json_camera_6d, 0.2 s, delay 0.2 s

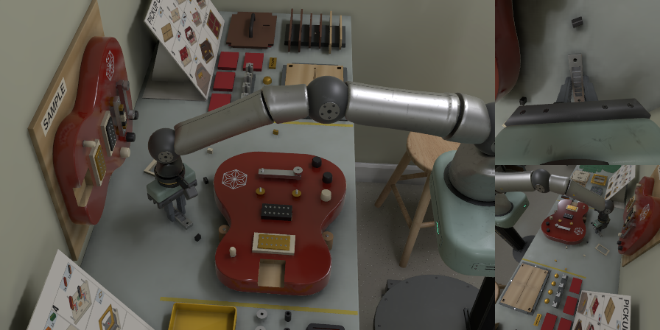R -173 115 1585, 2 71 71, -74 49 -46, 21. Base. Camera 1207, -2 -71 -70
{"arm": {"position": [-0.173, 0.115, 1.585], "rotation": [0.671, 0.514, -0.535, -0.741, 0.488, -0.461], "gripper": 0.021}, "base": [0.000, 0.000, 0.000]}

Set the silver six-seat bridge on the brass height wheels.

{"arm": {"position": [-0.141, 0.072, 1.544], "rotation": [0.396, 0.643, -0.655, -0.918, 0.295, -0.265], "gripper": 0.000}, "base": [0.000, 0.000, 0.000]}
